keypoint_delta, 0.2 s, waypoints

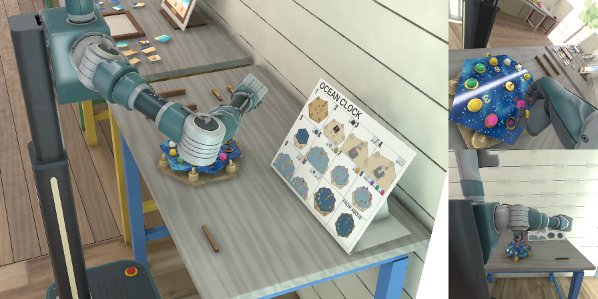R -13 982 1545, 1 100 1, -75 0 66, 5, tips 17 32 107, 18 59 108, 7 45 62, -10 42 56, -22 42 51. Base. Camera 1049, 0 55 83, 100 0 0

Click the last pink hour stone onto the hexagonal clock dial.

R526510481495499502506499499t501508495i502490494m500500500r500500500l500500500 B500500500
